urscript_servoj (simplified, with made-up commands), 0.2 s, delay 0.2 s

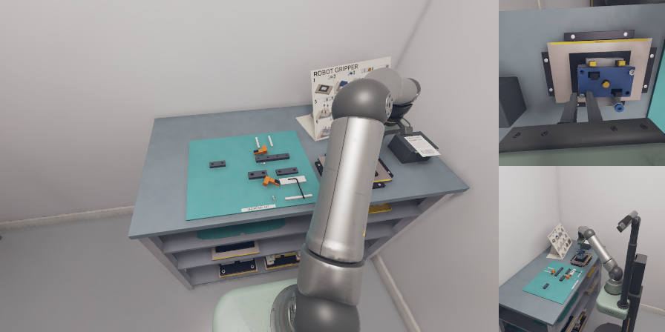R joints 19 47 -38 74 30 68 119, 515 -404 110, 0 0 -100, -5 100 0, 15. Torso joints 532. Base. Head -9 49. Camera 10 138 661, 65 -10 -75, -15 -99 0
servoj([0.3250, 0.8289, -0.6672, 1.2935, 0.5163, 1.1864, 2.0691])
rq_move(220)
set_torso([0.532])
set_base([0.000, 0.000, 0.0000])
set_head([-0.1520, 0.8501])

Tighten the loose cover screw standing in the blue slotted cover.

servoj([0.4114, 0.7794, -0.5013, 1.2817, 0.3700, 1.1715, 1.3627])
set_head([-0.1541, 0.8491])
